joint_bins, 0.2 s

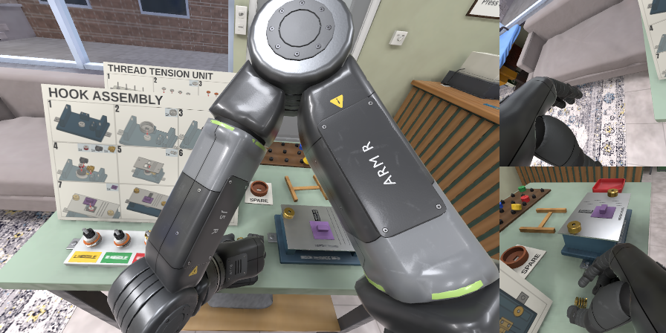R joints 134 -1 -121 132 -69 99 65, 332 -152 34, 62 -29 -73, -43 -90 0, 15, tips 15 26 125, 15 68 125, 7 43 75, -10 40 66, -21 39 59. L joints 132 68 -67 100 92 -109 32, 418 370 312, 0 0 -100, -100 0 0, 96, tips 15 12 123, 21 -106 124, 4 -106 125, -13 -107 122, -28 -104 102. Torso joints 184. Base. Head -29 32. Camera 152 -41 416, 65 -41 -64, -48 -87 8

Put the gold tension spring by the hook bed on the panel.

120 127 126 128 122 129 133 40 128 128 128 128 128 128 128 128 128 128 128 128 128 128 128 129 128 128 128 128 128 128 255 128 128 128 128 128 128 128 128 128 128 128 128 128 128 128 127 128 128 128 128 128
